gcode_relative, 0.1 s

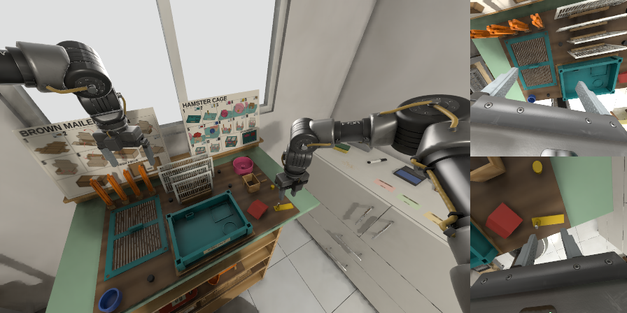R 531 -238 954, 1 -4 -100, 25 -97 4, 44. L 553 307 1136, 0 0 -100, 0 -100 0, 110. Base. Camera 136 -5 1481, 78 -4 -63, -6 -100 0

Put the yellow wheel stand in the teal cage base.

T1 G91 G1 X0.2 Y5.2 Z-1.5 A-3.2 B1.4 C9.8 S44.2
